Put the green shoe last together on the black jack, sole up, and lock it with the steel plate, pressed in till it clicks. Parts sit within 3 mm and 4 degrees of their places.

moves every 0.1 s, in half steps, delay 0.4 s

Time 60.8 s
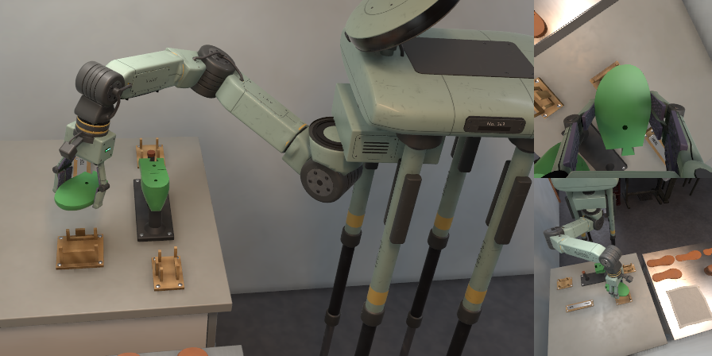C536 R424733550479597489413487547075e483702629

R505484529489536509500e515510528
R506482531489536509500
R509480529489536507500
R509482529487536505500
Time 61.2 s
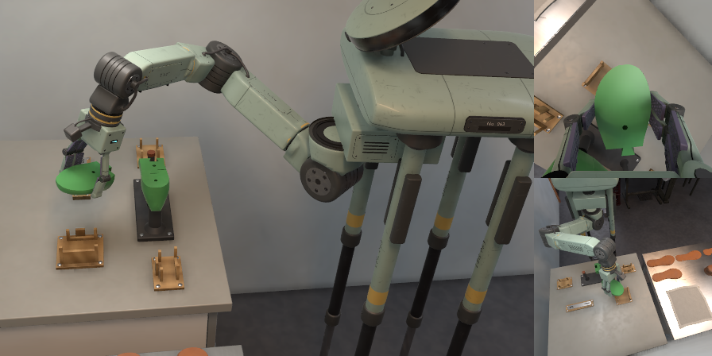C536 R425729556469594490430484569075e487702636

R506484531488536503500
R508484533488536501500
R510484531488534499500
R510484531488536497500
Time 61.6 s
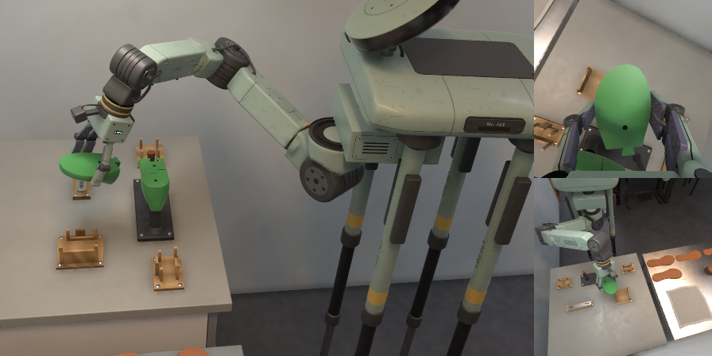C536 R426726562461592491452488587075e492701642

R510484531486538496500
R510486531486538496500
R510486533488536499500
R510486533488536499500
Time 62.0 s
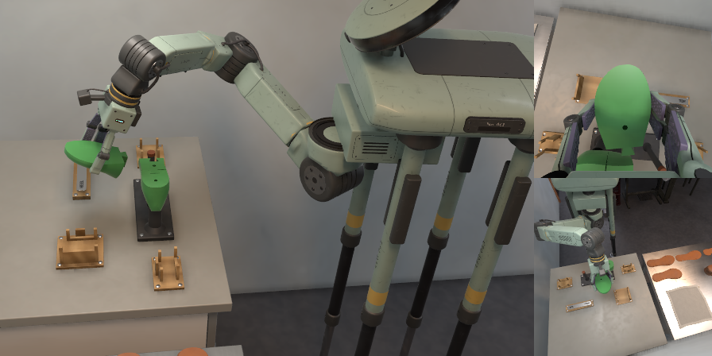C536 R428723569460591493476496597075e497699646

R512486532488536499500
R513486530488536497500
R512488532488536497500e518498514
R512488534489536495500
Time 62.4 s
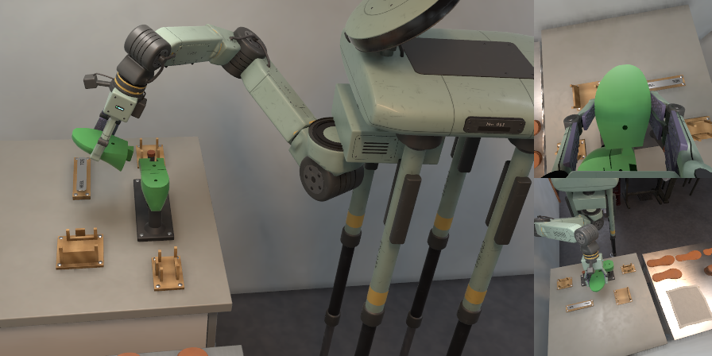C536 R430720576460591496504506600075e502697649

R514490534489536493500
R515488530489536491500
R515490530491536491500
R515492530493536489500
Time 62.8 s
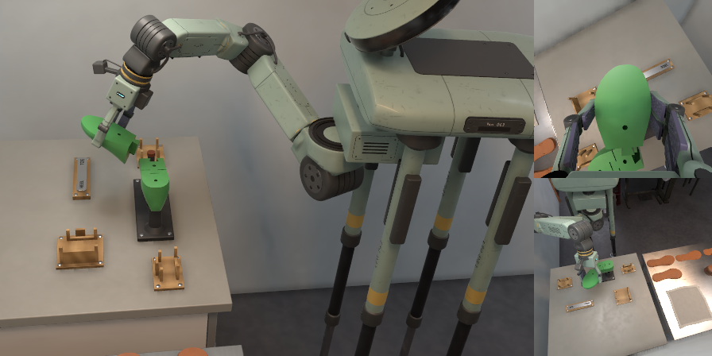C536 R433718583461592498530515594075e506696652

R517492530495534487500
R519492530496536485500
R519492530496536485500
R519494528495536487500
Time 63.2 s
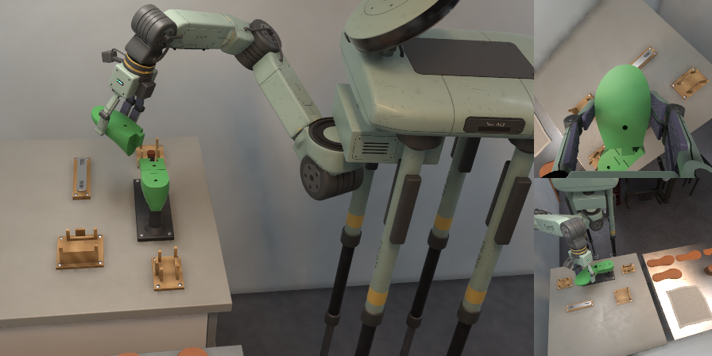C536 R436716590468595501555518582075e509693653

R521496527497538488500
R521498527499538488500
R523500525499538488500
R526504521499536490500e506498503
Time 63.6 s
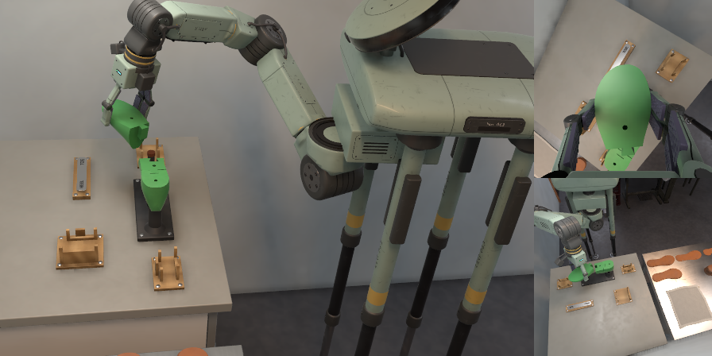C536 R440714596478597505576514564075e512690652

R528508515501536490500e493514507
R529514507503536490500e495510505
R531518496503536492500e502496500
R532526482503532494500
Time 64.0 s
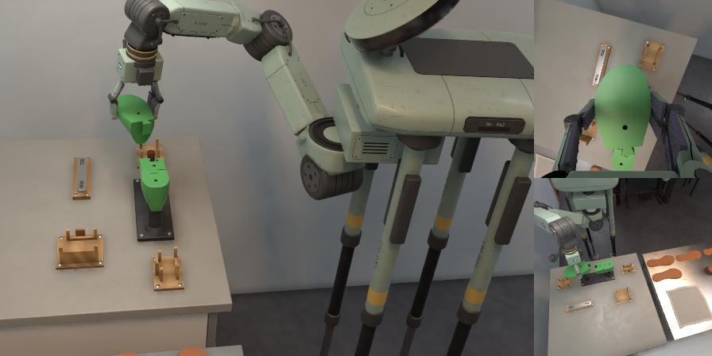C536 R445715601488599509592507540075e514687652

R529530473502526496500
R516522480502516496500
hold
hold
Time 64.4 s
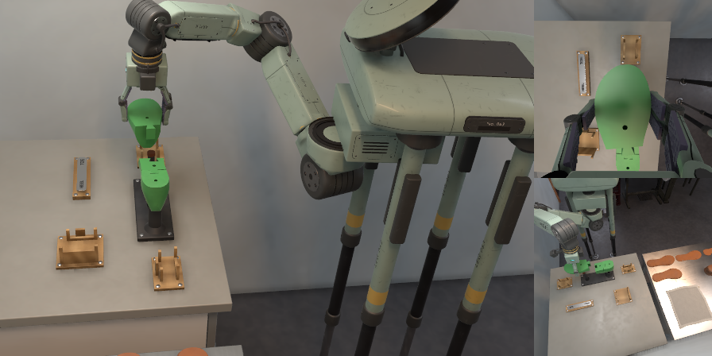C536 R451719601497599513599501515075e514687653

R500498500
R502500498
R503506492
R502514486498500502500
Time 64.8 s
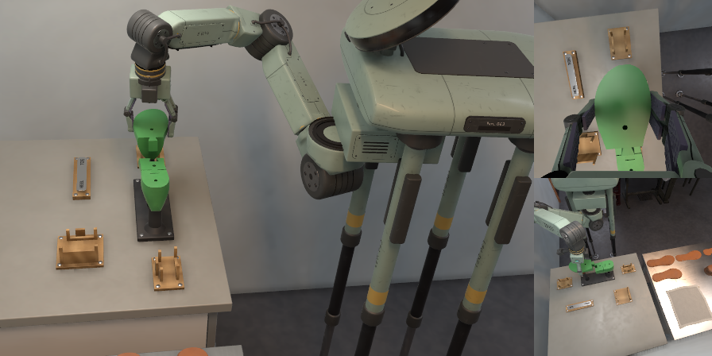C536 R453722598499599514600500508075e514686652

R502516486
R501516492
R500518498
R500520500
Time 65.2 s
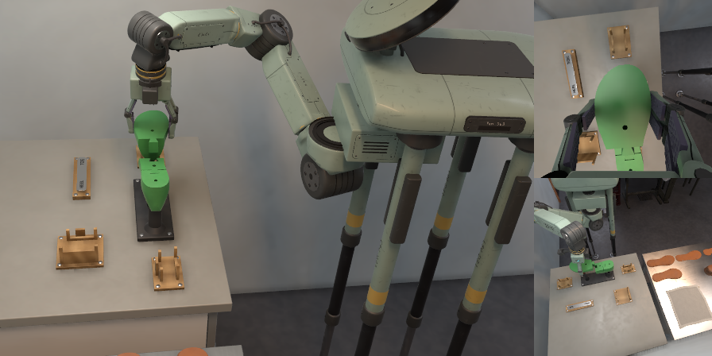C536 R454724597499599514600500508075e514687652

R500524500
R500526498
R500526498
R500520498
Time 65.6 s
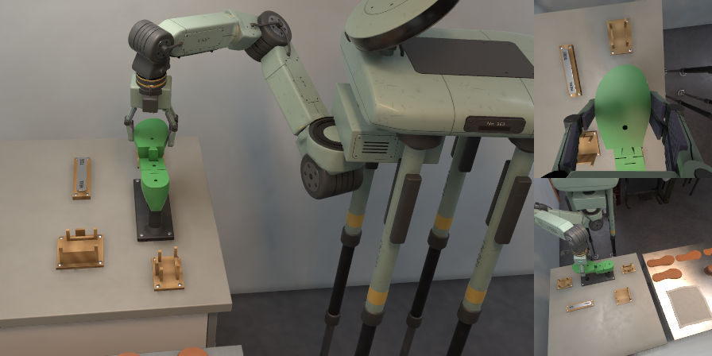C536 R454728596498599513600501508075e514688653

R500512500
R500502500
hold
hold
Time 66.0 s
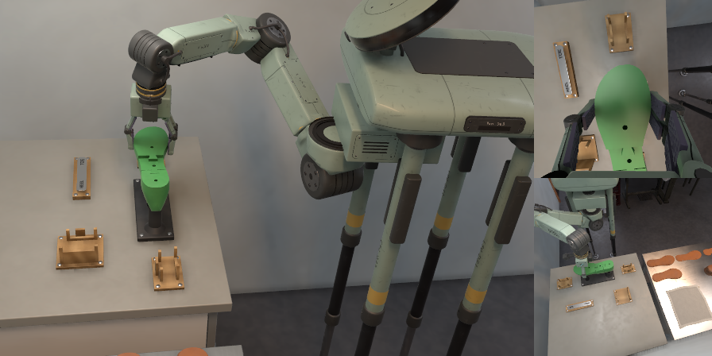C536 R454733595499599513600500508075e513690654

R500500500500500500516
R500498500
R500496500
R500492500
R500480500
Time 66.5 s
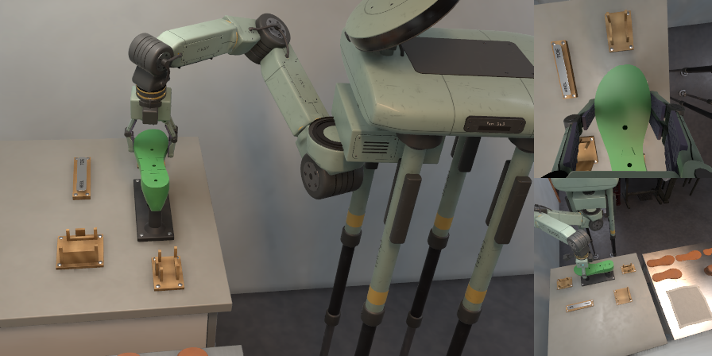C536 R454734595498599513600501508076e513690654

R500462500
R496442502497498508500
R486430502494496517500e514494502
R473430507491494527500e500518514
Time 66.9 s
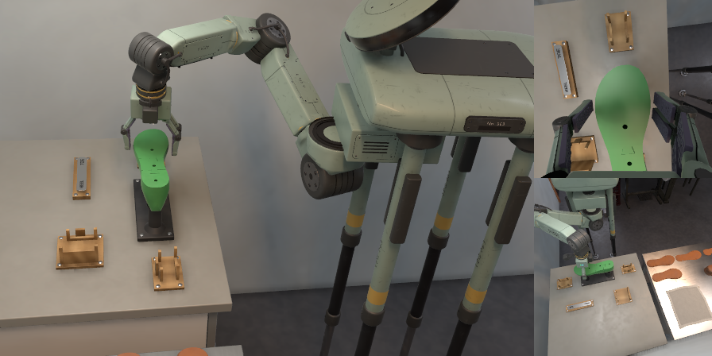C536 R454732595498599513600501508092e514689653

R456442511490494531500e496530520
R440464515492496535500e500528520
R429490518494496536500
R421520521499494528500
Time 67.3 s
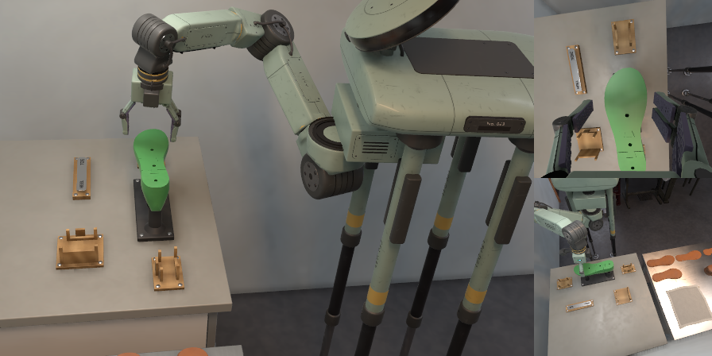C536 R452720596490599510599509510092e515689654

R415544524502494520500
R415562522503496512500
R425570519502496504500
R438576517503496492500
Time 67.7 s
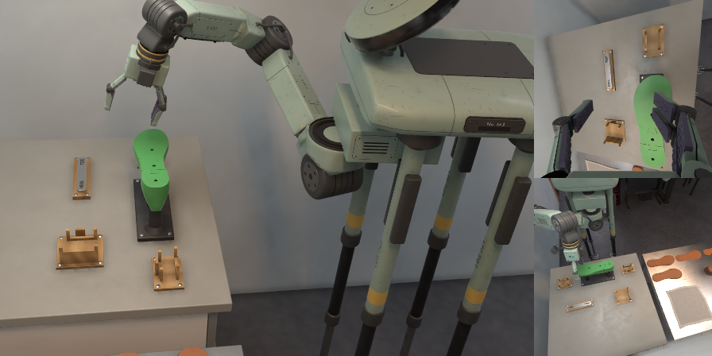C536 R439714599466594504593533512092e515695658

R446580516503496478500
R456576513500498470500
R469568508498498466500
R475566507496496463500
